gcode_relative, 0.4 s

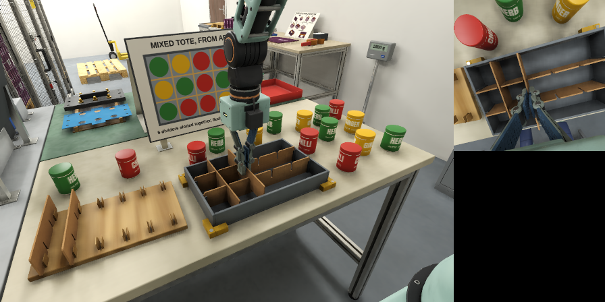R 498 16 67, 0 0 -100, 6 -100 0, 2. Base. Camera 36 242 436, 79 -31 -53, -38 -92 -4

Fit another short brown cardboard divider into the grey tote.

G91 G1 X-0.1 Y-0.1 Z-14.5 A0.0 B0.0 C0.0 S23.7
